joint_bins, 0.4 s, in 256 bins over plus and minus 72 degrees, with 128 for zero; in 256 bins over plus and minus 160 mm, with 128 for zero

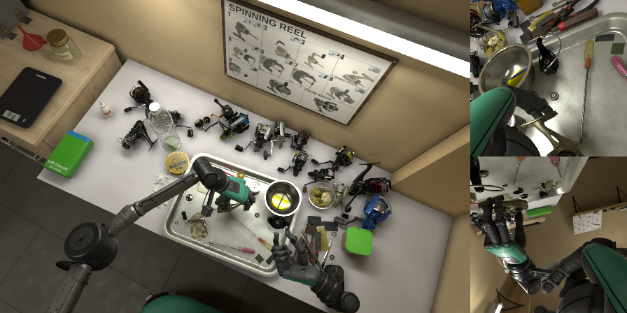R joints 26 62 -28 103 157 -49 134, 536 -168 199, 68 61 41, -40 77 -49, 7, tips 15 32 124, 16 64 126, 6 44 75, -10 40 66, -21 39 59. L joints 82 14 -72 56 90 -71 -38, 599 1 58, -15 10 -98, -26 95 14, 82, tips 14 2 125, 23 -93 126, 6 -95 126, -10 -43 56, -22 -42 51. Torso joints 199. Base. Camera 399 -78 1039, 34 12 -93, 35 -94 0

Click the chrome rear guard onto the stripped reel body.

128 128 128 128 128 128 128 20 128 128 128 128 128 128 128 128 128 128 128 128 128 128 128 125 126 128 124 127 130 125 178 128 128 128 128 128 128 128 128 128 128 128 128 128 128 128 128 128 128 128
